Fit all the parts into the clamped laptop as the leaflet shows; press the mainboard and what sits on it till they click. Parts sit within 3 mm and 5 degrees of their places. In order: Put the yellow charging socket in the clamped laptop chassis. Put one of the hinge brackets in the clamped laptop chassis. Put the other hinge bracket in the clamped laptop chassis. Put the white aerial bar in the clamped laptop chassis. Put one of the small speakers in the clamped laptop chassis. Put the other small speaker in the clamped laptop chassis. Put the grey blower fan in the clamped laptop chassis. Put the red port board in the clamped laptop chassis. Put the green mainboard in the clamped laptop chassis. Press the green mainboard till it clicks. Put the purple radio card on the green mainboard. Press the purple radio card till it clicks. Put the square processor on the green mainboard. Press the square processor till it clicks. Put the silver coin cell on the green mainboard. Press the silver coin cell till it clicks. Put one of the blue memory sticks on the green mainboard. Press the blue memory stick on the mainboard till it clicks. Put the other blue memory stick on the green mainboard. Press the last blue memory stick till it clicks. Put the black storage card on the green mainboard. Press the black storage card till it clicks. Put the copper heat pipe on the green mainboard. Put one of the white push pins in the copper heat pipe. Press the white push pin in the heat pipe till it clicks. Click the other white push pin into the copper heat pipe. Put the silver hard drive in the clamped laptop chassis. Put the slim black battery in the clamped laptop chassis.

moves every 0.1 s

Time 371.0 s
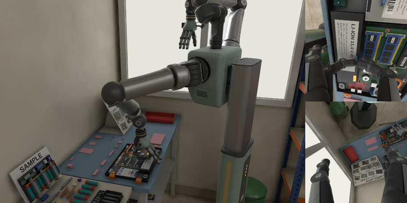C519 R558545641500600500441500419126t500425645i523574647m500574647r477574647e633486656 L489689550511599497404511526000t500509628i523415642m500494630r477416643e461575494

Lt500490494i500502501r500495497
L501499499500501500500i500503502
L502500499
L502501499
L501503499i500500499m500516488
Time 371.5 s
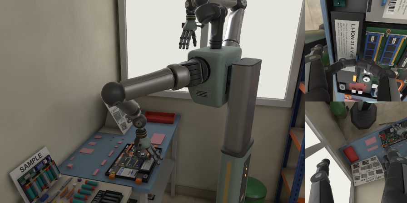C519 R558545641500600500441500419126t500425645i523574647m500574647r477574647e633486656 L490689550511599497404511527000t500509628i523418644m500494630r477412640e461576494

L501503499
L501503500i500500499
L501502500i500504502
hold
hold
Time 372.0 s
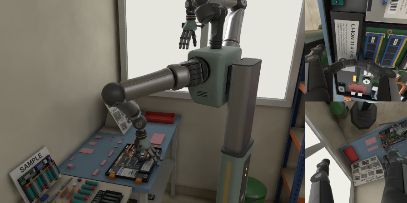C519 R558545641500600500441500419126t500425645i523574647m500574647r477574647e633486656 L490691549511599497404511527000t500509628i523422645m500494630r477411640e461576494

Lt500495497i500500499m500509495
Lt500499500i500497499m500501500
Lt500501500m500499500
Li500498499
L501500500t500501500m500500499
Lt500502499m500499499
Lt500504499m500497499
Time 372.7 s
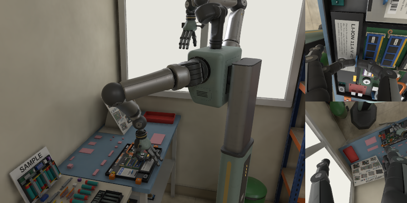C519 R558545641500600500441499419126t500425645i523574647m500574647r477574647e633486656 L490691549511599497404511527002t500511628i523419644m500491630r477411640e461577494

Lt500505500m500497500
Lt500502500i500499499r500499499
Lt500501501i500489494r500493495
L501498500i500487492m500499500r500491493
L501496500i500490494
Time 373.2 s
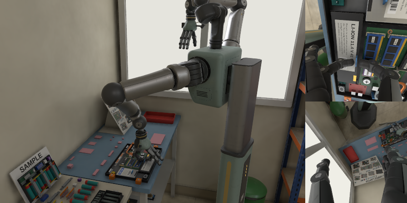C519 R558545641500600500441500419126t500425645i523574647m500574647r477574647e633486656 L490691549511599497404511527008t500514629i523411639m500489630r477408638e461576494

L501493500i500493495r500495496
L501490500501500501500i500493495r500492494
L501491500i500493495
L501495500500500500500i500494496r500493494
Li500497497
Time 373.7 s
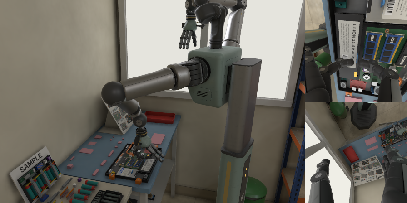C519 R558545641500600500441500419126t500425645i523574647m500574647r477574647e633486656 L490687549511599498404511527008t500514629i523399630m500488630r477401633e462575493

hold
Li500497498r500496496
L499495498t500503500m500496501
L496487496500500501500t500507500i500496497m500492501
L492478493t500510500m500490500
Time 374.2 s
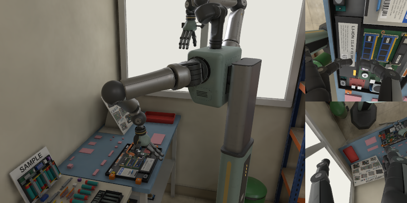C519 R558545641500600500441500419126t500425645i523574647m500574647r477574647e632486656 L489685549510599498404510527014t500517629i523397629m500485631r477401633e462574491

L488471490501500502500t500512500m500489500
L485466487501500504500t500512500m500489500
L482461486501500504500t500512502m500488502
L482460486501500504500t500512507m500488507
L483462486500500504500t500513511m500488511
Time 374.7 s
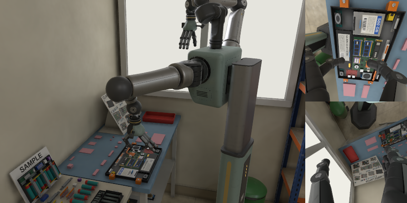C519 R558545641500600500441500419126t500425645i523574647m500574647r477574647e633486657 L480667542504600500404504527048t500533631i523399630m500467634r477401633e469565476

L485467488500500503500t500512514m500489513
L488473490500500502500t500512510m500490509
L490477492500500502500t500511505m500490504
L492482494500500502500t500511502m500490501
L495489497t500511500m500489500
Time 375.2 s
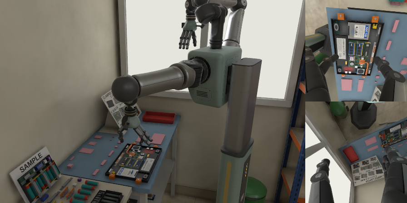C519 R558545641500600500441500419126t500425645i523574647m500574647r477574647e632486657 L473652536500600501404500527088t500554646i523399630m500448647r477401633e476562467

L499495498t500511499m500489500
Lt500511499m500489500
Lt500512500m500489500
Lt500512500m500489500
Lt500510500m500490500
